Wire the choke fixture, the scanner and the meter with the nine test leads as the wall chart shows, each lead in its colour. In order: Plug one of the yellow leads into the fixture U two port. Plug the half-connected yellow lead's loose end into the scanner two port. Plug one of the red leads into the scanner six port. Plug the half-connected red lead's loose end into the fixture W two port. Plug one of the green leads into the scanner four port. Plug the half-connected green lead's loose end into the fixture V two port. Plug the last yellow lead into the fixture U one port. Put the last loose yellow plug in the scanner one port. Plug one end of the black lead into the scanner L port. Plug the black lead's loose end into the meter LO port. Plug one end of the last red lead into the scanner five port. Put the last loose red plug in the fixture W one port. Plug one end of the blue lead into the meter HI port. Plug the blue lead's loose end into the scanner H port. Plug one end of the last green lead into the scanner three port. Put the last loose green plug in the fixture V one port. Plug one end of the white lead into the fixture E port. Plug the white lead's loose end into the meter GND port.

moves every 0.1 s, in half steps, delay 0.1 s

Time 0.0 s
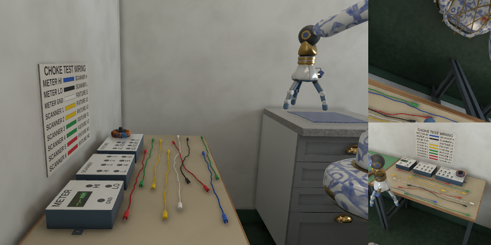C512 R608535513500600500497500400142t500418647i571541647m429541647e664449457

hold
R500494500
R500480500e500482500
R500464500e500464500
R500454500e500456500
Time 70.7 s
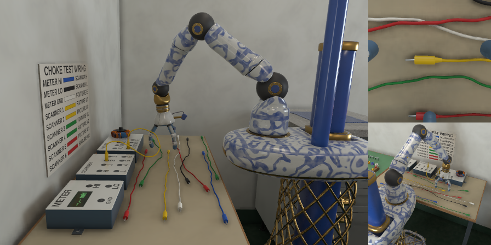C512 R479590554512599500453506412119t500432646i558534647m441534647e512468516

R478500500
R467500499
R461504498e482524491
R461512498
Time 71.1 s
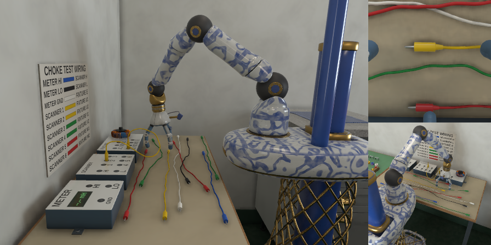C512 R473591554512599500453506412119t500432646i558534647m441534647e509471515

R475520501
R490528502
R496524500m497501499
R496516500m496502499
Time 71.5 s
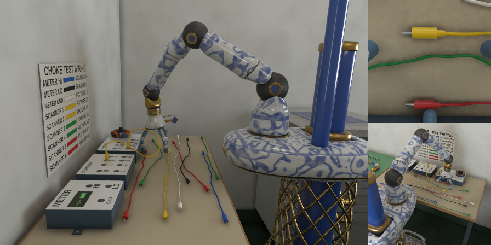C512 R470596554512599500453505412117t500432646i558534647m445532648e506476516

Rm495502498
R498508499m494503498
R501506498
R504506500m493503498
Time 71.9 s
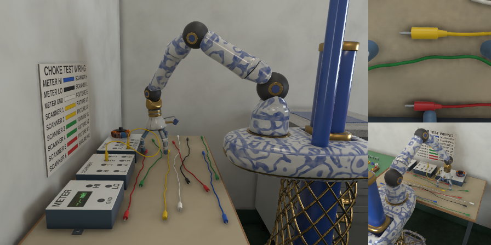C512 R470596554510600500453505412118t500432646i558534647m444533647e507475516

R513504500
R524504501
R531504500
R536502500m503499502
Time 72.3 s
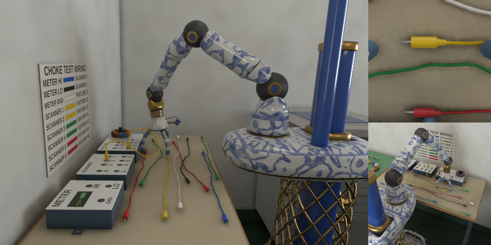C512 R473597554510599500453505412124t500432646i558534647m435537644e507474516

R533500501m504498502
R526500502m504498502
R520500501m504498501
R513500500
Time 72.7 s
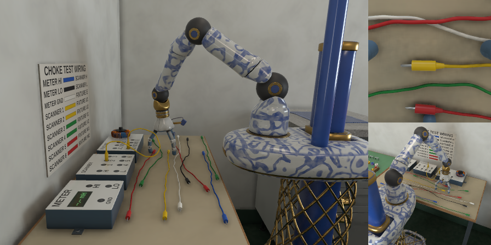C512 R480597554512599500453506412121t500432646i558534647m439535646e510471517

R504498500
R496494500
R493488501
R493482501
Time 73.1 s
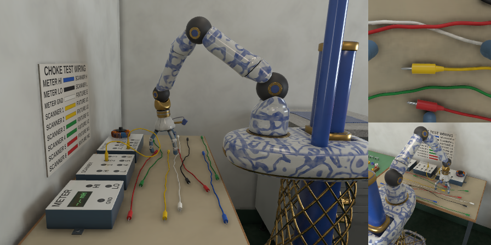C512 R480596554512599500453506412120t500432646i558534647m441534646e510471517

R496478500
R498478499
R500484500
R500490500
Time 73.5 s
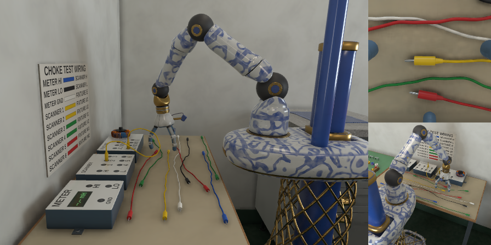C512 R479591554512599500453506412120t500432646i558534647m441534647e512468516

hold
R500498500
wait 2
R501488498
R501474498
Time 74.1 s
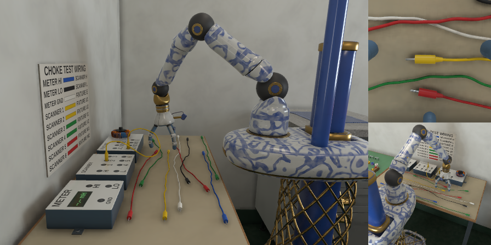C512 R479590554512599500453506412120t500432646i558534647m441534647e512467516

R501454498e517476484
R502436492
R501428462
R501428431
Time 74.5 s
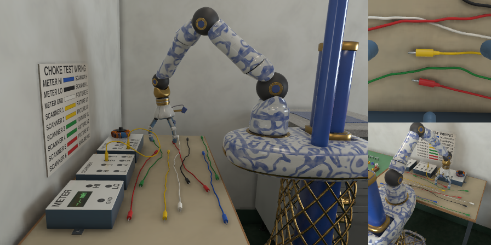C512 R479579552511599500453506412120t500432646i558534647m441534647e519459511

R501448404
R500474388
R500490379
R501498377e522490444
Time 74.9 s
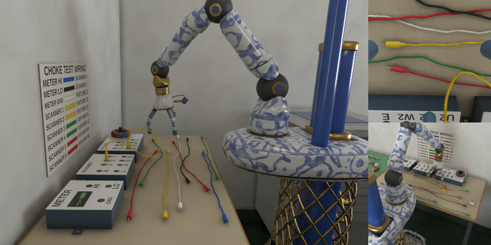C512 R479569531512599501453506412120t500432646i558534647m441534647e527452499

R500500379e521494446
R500500379e521496450
R501500382e519498454
R501500382e516500454
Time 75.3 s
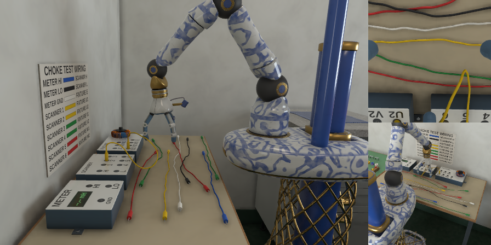C512 R479569503512599501453507412120t500432646i558534647m441534647e531452487

R500500379e514504454
R500500379497500501500e514508454
R500500379
R499498383
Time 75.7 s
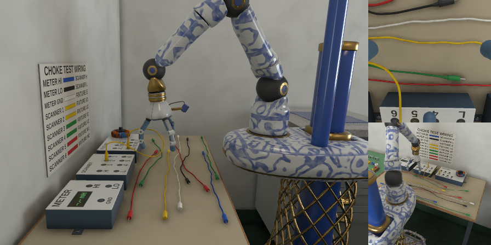C512 R480569476512599501453506412120t500432646i558534647m441534647e534453477

R499498381
R500500379499500502500
R499500378
R499504381e503534445
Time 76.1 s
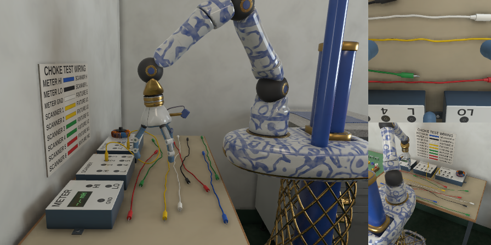C512 R480569453512599501453506412120t500432646i558534647m441534647e535457469

R500514384
R500524393
R499540426
R499552457
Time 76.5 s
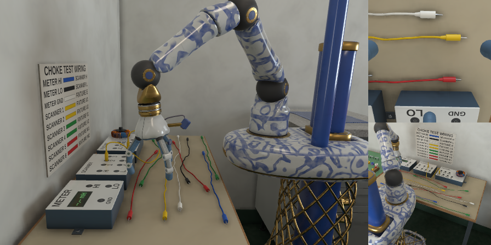C512 R480573425512599501454507412120t500432646i558534647m441534647e534468455

R498542481
R500528496
R499514502
hold
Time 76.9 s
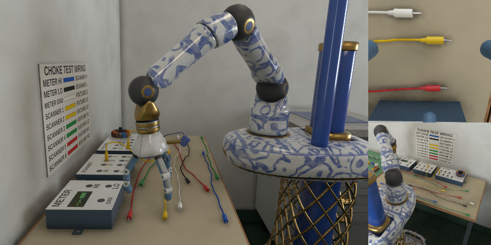C512 R480581421512599500453506412120t500432646i558534647m441534647e532472453

hold
hold
hold
R497504501
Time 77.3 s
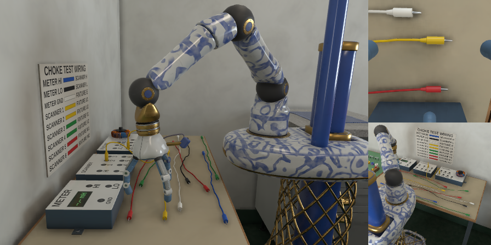C512 R480581421512599500453506412120t500432646i558534647m441534647e532472453

R496510500
R492520498
R489528499
R487538498
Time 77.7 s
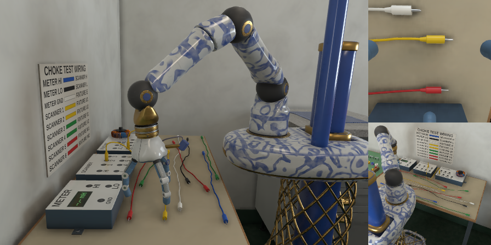C512 R478585421512599500453506412120t500432646i558534647m441534647e530476452

R486544497
R490542497
R496534500
R497524501
